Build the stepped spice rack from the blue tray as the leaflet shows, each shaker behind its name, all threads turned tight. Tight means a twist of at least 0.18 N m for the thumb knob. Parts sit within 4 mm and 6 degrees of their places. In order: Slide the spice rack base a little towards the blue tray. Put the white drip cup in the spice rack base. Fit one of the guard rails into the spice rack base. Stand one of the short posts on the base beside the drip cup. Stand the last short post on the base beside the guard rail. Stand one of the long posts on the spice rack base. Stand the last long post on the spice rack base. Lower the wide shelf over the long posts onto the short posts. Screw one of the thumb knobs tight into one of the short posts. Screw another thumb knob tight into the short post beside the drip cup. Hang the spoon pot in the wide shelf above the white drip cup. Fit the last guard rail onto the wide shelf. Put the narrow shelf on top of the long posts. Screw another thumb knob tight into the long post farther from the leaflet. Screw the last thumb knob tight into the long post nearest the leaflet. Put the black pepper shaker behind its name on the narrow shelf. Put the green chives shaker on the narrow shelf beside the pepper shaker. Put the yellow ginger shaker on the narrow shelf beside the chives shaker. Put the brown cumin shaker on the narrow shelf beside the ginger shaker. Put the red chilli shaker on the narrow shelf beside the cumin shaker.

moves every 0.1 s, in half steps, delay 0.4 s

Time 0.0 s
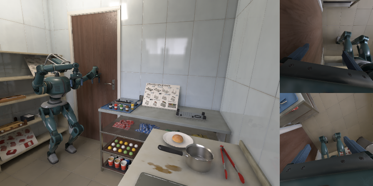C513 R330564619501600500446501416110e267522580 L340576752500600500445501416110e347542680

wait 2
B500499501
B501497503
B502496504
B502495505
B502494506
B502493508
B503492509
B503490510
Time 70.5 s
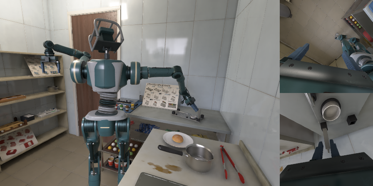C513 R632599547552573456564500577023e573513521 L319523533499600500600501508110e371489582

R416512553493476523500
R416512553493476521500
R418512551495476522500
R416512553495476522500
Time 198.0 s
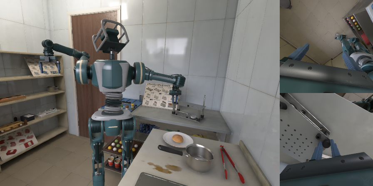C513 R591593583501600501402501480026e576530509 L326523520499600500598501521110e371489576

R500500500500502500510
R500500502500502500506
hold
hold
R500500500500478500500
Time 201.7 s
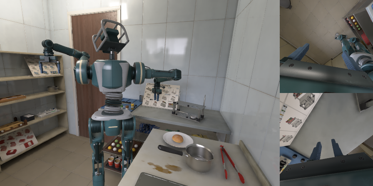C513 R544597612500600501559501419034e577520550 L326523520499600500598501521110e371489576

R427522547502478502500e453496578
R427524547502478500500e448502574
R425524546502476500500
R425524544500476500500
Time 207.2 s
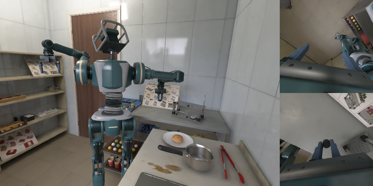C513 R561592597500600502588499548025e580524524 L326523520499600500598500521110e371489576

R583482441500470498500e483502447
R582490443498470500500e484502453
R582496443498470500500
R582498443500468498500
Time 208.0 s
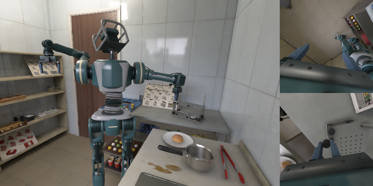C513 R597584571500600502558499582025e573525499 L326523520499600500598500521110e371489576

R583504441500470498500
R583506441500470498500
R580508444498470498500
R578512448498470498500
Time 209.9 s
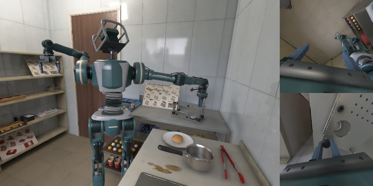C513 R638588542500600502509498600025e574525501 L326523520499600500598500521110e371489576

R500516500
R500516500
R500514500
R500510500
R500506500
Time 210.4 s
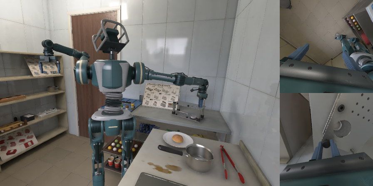C513 R638591542500600501509499600025e574526502 L326523520499600500598500521110e371489576

hold
hold
R500502500500546500500
R500502500500592500500
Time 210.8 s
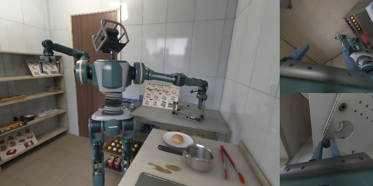C513 R638593542500600501509499600025e574527502 L326523520500600500598500521110e371489576

R500502500500610500500
R500502500500610500500e498510500
R500502500500610500500
R500502500500610500500
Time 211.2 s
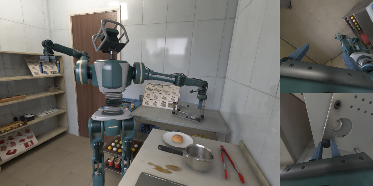C513 R638593542501600501540498591025e574527502 L326523520500600500598500521110e371489576

R500504500500610500500
R500504500500610500500
R500502500500610500500
R500502500500610500500
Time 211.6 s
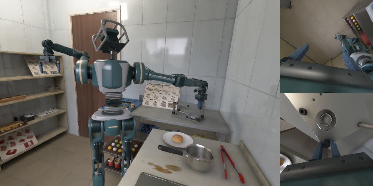C513 R638593542501600501597499523025e574528502 L326523520500600500598500521110e371489576

R500502500502610500500
R500502500502610500500
R500502500500610502500
R500504500500610502500
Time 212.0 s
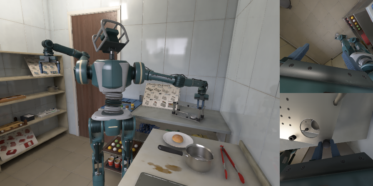C513 R638593542501600501589500454025e574529502 L326523520500600500598500521110e371489576

R500504500500610500500
R498504500502610500500
R500504500502610500500e498514500
R500504502500610500500
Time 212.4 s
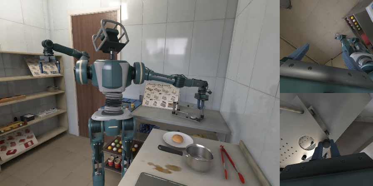C513 R638593542501600501517501401025e574529503 L326523520500600500598500521110e371489576

R500504502500610500500
R500504502502610500500
R500504500502610500500
R500504500502610500500
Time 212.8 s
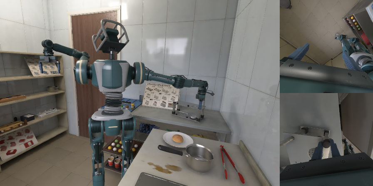C513 R638593542501600501439501420025e574531503 L326523520500600500598500521110e371489576

R500504502500610500500
R500504502500610500500
R500504502500610500500
R500504500502602500500
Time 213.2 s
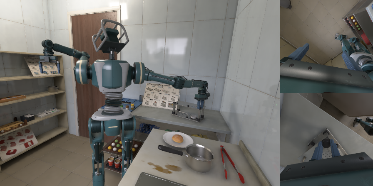C513 R638593542500600501402501480025e574532503 L326523520500600500598500521110e371489576

R500504500502564500500
R500504500500524500500
hold
hold
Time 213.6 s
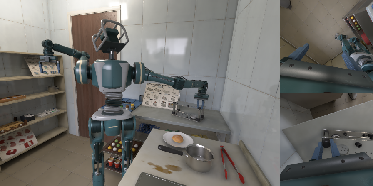C513 R638593542500600501417499556025e574533503 L326523520500600500598500521110e371489576

R500502500500454500510
R500502500500408500506
R502502500500390500500
R500500500500390500500
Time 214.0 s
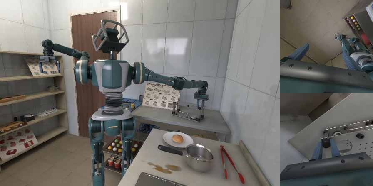C513 R638593542500600501423499564025e574533503 L326523520500600500598500521110e371489576

R500500500500390502500
R500500500500388502500
R500500502500388500500
R500500500500390500500
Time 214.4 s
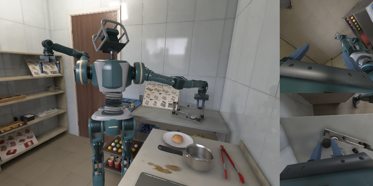C513 R638593542501600501400501496031e574532502 L326523520499600500598500521110e371489576

R500500498500390500500
R500500500500390500500
R500500500500390500500
R500500500500390500500
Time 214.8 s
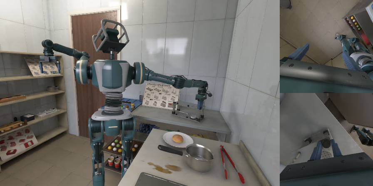C513 R638593542500600501435501424031e574530503 L326523520499600500598500521110e371489576

R500500500500390500500e500502500
R500500500500390502500
R500500500500390500500
R500500500500390500500
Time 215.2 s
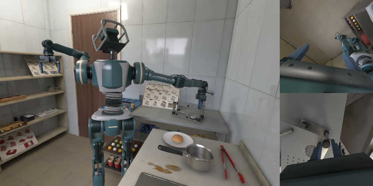C513 R638593542501600502511501401031e574529502 L326523520499600500598500521110e371489576

R500500500500390500500
R500498502500390500500
R500500500498390500500
R500500500498388500500
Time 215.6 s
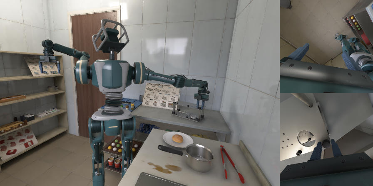C513 R638593542500600502580501440031e574529502 L326523520499600500598500521110e371489576

R500500500500388500500
R500500500500390500500
R500500498500390500500
R500500500500390500500
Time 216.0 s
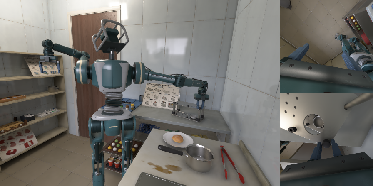C513 R638593542500600501598499519031e574528503 L326523520499600500598500521110e371489576

R500500500500390500500
R500500500500390500500
R500500500500390500500
R500500500500398500500
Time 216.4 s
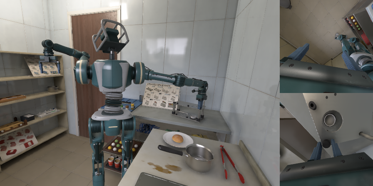C513 R638593542501600502553498585031e574527502 L326523520499600500598500521110e371489576

R500500500500436500500
R500500500500476500500
hold
hold
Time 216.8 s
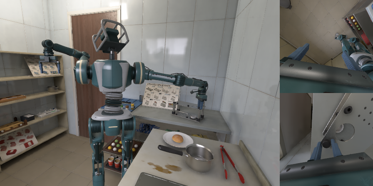C513 R638593542501600502471499596031e574527502 L326523520499600500598500521110e371489576

R500500500500546500487e502510502
R500500500500592500500
R500500500500610500500
R500500500500610500500
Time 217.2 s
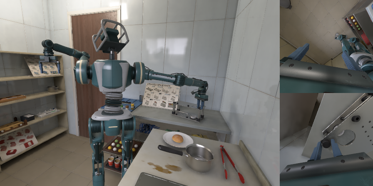C513 R638593542501600502466499594031e574527502 L326523520499600500598500521110e371489576

R500500500500610500500
R500500500500610500500
R500500500500610500490
R500500500500610500500
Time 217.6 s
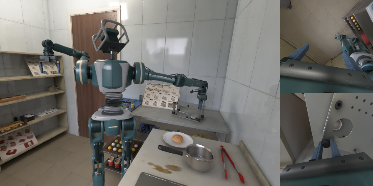C513 R638593542501600502539498592025e574528502 L326523520499600500598501521110e371489576

R500500500500612500500
R500500500500612500500
R500500500500610500500
R500500500500610500500
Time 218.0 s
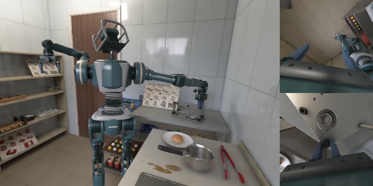C513 R638593542501600502594499535025e574528502 L326523520499600500598501521110e371489576

R500500500500610500500
R500500500500610500500
R500500500502610500500e498512500
R500500500502610500500
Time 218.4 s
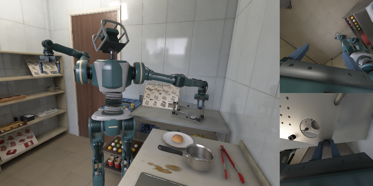C513 R638593542501600501589500455025e574528502 L326523520499600500598500521110e371489576

R500500500500612500500
R500500500500610500500
R500500500502610500500
R500500500502610500500
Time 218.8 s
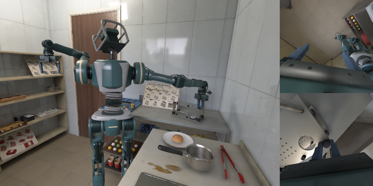C513 R638593542501600501528501404025e574530502 L326523520499600500598500521110e371489576

R500500502500610500500
R500500502500610500500
R500500500500612500500
R500500500500612498500
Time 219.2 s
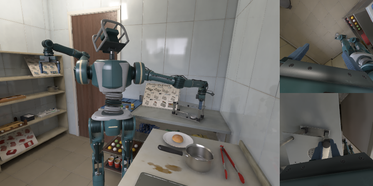C513 R638593542500600501449501414025e574531503 L326523520499600500598500521110e371489576

R500500500500610498500
R500500500500610498500
R500500500500610500500
R500500500500602500500
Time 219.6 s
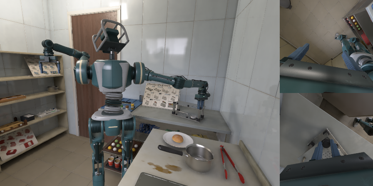C513 R638593542500600501402500479025e574532503 L326523520499600500598501521110e371489576

R500500500500566498500
hold
R500500500500504500500
hold
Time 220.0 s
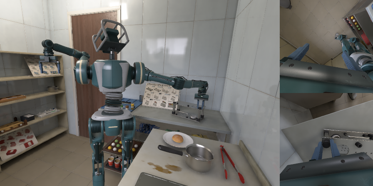C513 R638593542500600501417499555025e574533503 L326523520499600500598501521110e371489576

hold
R500500500500454500510
R500500500500408500506
R500500500500390500500
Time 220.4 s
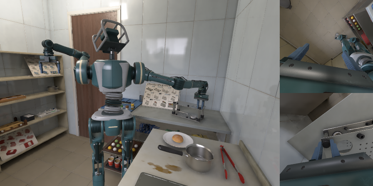C513 R638593542500600502423499564025e574533503 L326523520499600500598500521110e371489576

R500500500500390500500
R500500500500390500500
R500500500500390500500
R500500500500390500500
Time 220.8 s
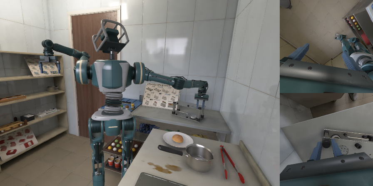C513 R638593542500600502400500506031e574532503 L326523520499600500598500521110e371489576

R500500500500390500500
R500500500500390500500
R500500500500390500500
R500500500500390500500e502504502
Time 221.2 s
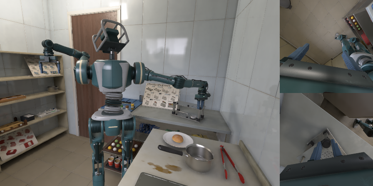C513 R638593542500600502421501439031e574531502 L326523520499600500598500521110e371489576

R500500500500390500500
R500500500498390500500
R500500500498388500500
R500500500500388500500
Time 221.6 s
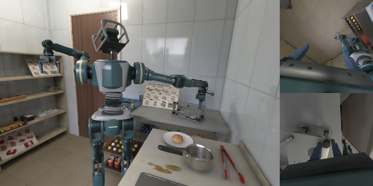C513 R638593542501600502491502400031e574530502 L326523520499600500598500521110e371489576

R500500500500390502500
R500500500500390502500
R500500500500390500500
R500500498500390500500
